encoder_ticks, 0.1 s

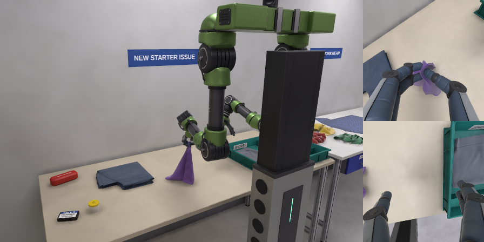R joints 2 6 101 33 -104 96, 509 -200 228, 4 -14 -99, 0 -99 14, 126, tips 0 -75 146, 12 74 146, -12 74 147. L joints -10 -8 111 36 -87 51, 504 79 234, 62 -13 -77, -53 -79 -29, 0, tips 0 8 143, 12 -10 145, -12 -7 144. Torso joints 841. Base. Camera -768 883 815, 83 -49 -28, -51 -86 0
2075,2120,3196,2423,869,3136,126,0,-75,146,12,74,146,-12,74,147,1935,1955,3314,2452,1058,2631,0,0,8,143,12,-10,145,-12,-7,144,841,0,0,2048

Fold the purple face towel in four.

2076,2119,3196,2423,869,3136,126,0,-75,146,12,74,147,-12,74,147,1886,1945,3295,2425,1082,2662,0,0,-5,136,12,3,140,-12,3,139,841,0,0,2048
